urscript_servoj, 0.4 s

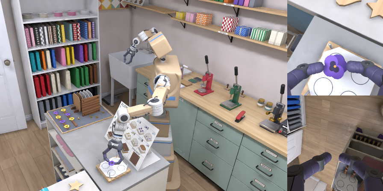R joints 160 55 -119 135 -84 23 24, 339 -355 1187, 42 -8 -91, -68 63 -37, 12, tips 0 -14 146, 0 14 146. L joints 111 85 -119 72 -66 -18 -126, 317 753 963, 17 43 -89, 93 -37 0, 33, tips 0 25 130, 0 -25 131. Torso joints 548. Base. Camera 145 1850 2031, 0 -88 -48, -100 -3 5
servoj([2.7987, 0.9597, -2.0742, 2.3636, -1.4643, 0.3937, 0.4192]) # right
rq_move(231) # right
set_thumb([0.000, -0.014, 0.146]) # right
set_index([0.000, 0.014, 0.146]) # right
servoj([1.9448, 1.4874, -2.0841, 1.2651, -1.1576, -0.3207, -2.2059]) # left
rq_move(188) # left
set_thumb([0.000, 0.025, 0.130]) # left
set_index([0.000, -0.025, 0.131]) # left
set_torso([0.548])
set_base([0.000, 0.000, 0.0000])

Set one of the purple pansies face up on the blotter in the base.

set_index([0.000, 0.015, 0.146]) # right
servoj([1.8879, 1.4741, -2.1077, 1.2532, -1.0865, -0.2975, -2.1917]) # left
rq_move(218) # left
set_thumb([0.000, 0.021, 0.128]) # left
set_index([0.000, -0.017, 0.128]) # left
set_base([0.000, 0.000, 0.0006])
